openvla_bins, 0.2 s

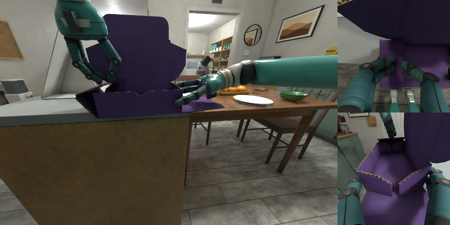R 19 -54 357, -95 31 -1, -13 -38 92, 126, tips 0 -74 145, 12 77 145, -12 76 146. L -183 -98 307, -5 75 66, 99 -5 12, 13, tips 0 24 146, 12 -6 146, -12 -5 147. Base. Camera 252, 0 -92 -38

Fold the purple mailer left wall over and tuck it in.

128 130 129 128 128 128 239 128 131 129 128 125 129 128 123 129 126 140 132 128 128 128 8 128 125 128 128 128 128 128 128 128 128 128 128
